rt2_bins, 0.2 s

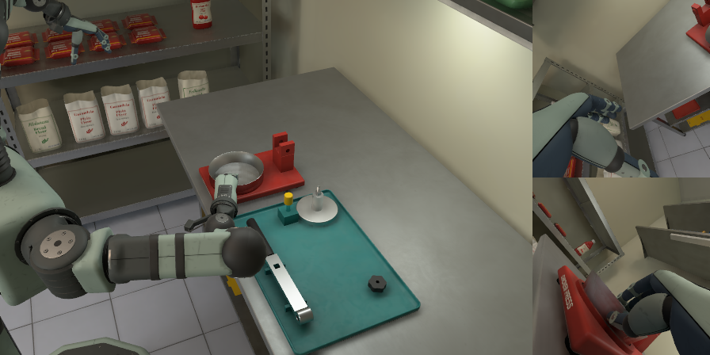R 535 -63 50, 56 49 -67, 46 48 75, 0, tips 12 35 103, 16 50 105, 1 45 105, -11 48 102. L 429 342 321, 0 0 -100, -100 0 0, 81, tips 13 10 103, 18 -89 104, 3 -89 105, -11 -90 102. Base. Camera -75 -874 915, 53 57 -64, 73 -68 -1

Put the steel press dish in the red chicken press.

0 127 127 134 128 128 128 251 128 127 128 128 128 128 128 129 128 128 129 127 128 128 128 128 128 128 0 128 128 128 128 128 128 128 128 128 128 128 128 128 128 128
